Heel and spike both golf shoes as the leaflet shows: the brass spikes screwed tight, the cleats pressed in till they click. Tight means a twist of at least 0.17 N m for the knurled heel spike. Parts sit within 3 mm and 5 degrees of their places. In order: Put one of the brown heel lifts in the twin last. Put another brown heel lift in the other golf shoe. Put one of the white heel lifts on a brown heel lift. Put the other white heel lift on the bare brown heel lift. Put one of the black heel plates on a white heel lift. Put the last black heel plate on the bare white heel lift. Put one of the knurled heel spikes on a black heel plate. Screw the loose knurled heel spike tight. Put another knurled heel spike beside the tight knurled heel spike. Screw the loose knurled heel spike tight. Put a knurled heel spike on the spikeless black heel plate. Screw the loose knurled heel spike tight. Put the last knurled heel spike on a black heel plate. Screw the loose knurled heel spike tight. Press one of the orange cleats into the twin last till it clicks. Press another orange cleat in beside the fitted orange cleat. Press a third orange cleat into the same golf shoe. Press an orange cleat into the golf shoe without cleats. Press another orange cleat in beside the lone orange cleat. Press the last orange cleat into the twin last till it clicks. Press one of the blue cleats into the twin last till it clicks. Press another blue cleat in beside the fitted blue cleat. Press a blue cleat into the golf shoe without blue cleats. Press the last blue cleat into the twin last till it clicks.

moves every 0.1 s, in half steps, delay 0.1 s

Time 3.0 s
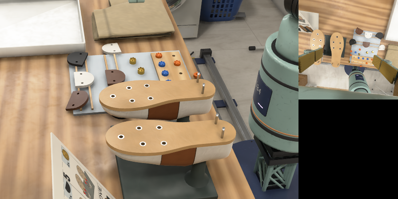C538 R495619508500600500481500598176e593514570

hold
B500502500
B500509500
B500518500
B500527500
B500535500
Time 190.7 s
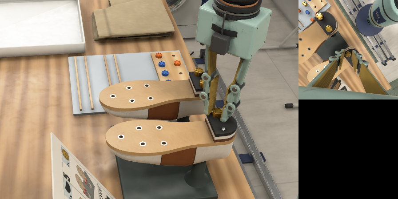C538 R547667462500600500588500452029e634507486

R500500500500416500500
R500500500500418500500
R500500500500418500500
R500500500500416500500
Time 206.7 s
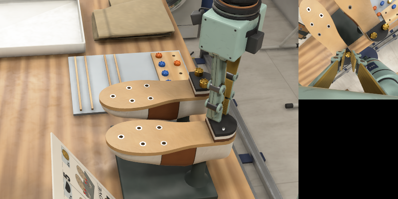C538 R547668462500600500561500579021e634507486

R500500500500552500500
R500500500500552500500
R500500500500554500500
R500500500500554500500
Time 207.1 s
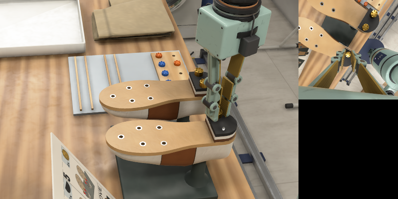C538 R547668462500600500585500552021e634507486

R500498500500538500500
hold
hold
hold
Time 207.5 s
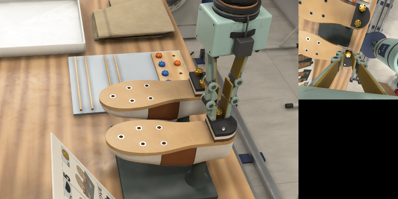C538 R547668462500600500595500533021e634507486

hold
hold
hold
hold
R500496500500500500512
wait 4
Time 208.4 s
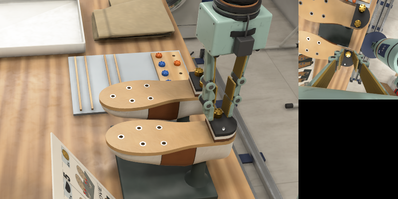C538 R547667462500600500595500533033e634507486

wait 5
R500502500
hold
R500502500
hold
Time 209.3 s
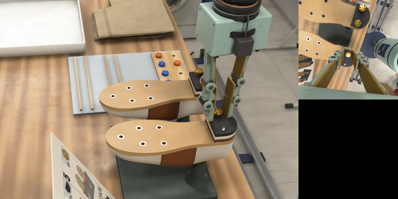C538 R547668462500600500595500533033e634507486

hold
R497472508500498500500
R491448522500494500500
R478450558498484501500
R463476592500474500500
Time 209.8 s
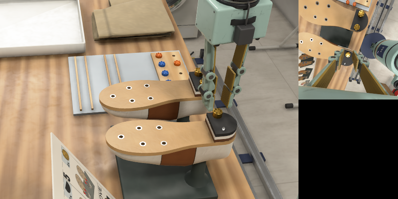C538 R546661465500600500593500536033e637506487

R454492614502462499500
R452496620503456501500
R451500621505450502500
R453502622507446501500
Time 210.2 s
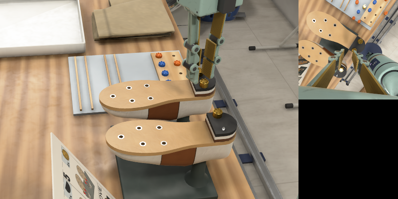C538 R537659488500600497580502560033e635507491

R457524615507442501500
R460556607508440503500
R461582597508440503500
R462590595508438503500
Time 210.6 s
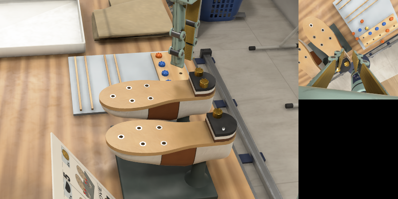C538 R528666511501600497549502587033e622509497

R462590595506440504500
R464590594506442504500
R465588591506448504500
R467586586506456504500
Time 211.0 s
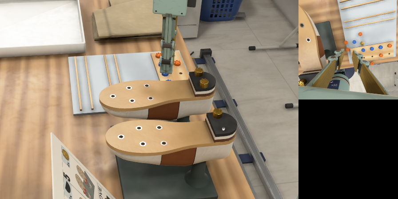C538 R520684530501600497509503600033e602516507

R472576574506466504500
R477566561506472504500
R483554542506482504500
R490544525504490504500
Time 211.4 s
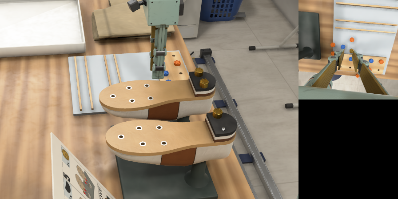C538 R515699544501600498485502599033e586524518

R497528513504494503500
hold
hold
hold
